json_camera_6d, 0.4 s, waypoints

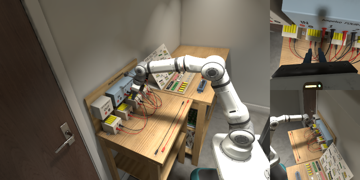R -8 45 1094, -22 75 63, 30 -56 77, 21. Base. Camera 821, -12 -83 -55
{"arm": {"position": [-0.008, 0.045, 1.094], "rotation": [-0.930, -0.354, 0.101, 0.298, -0.563, 0.771], "gripper": 0.021}, "base": [0.000, 0.000, 0.000]}

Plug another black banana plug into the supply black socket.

{"arm": {"position": [0.042, 0.130, 1.024], "rotation": [-0.962, -0.117, -0.247, -0.148, -0.535, 0.832], "gripper": 0.021}, "base": [0.000, 0.000, 0.000]}
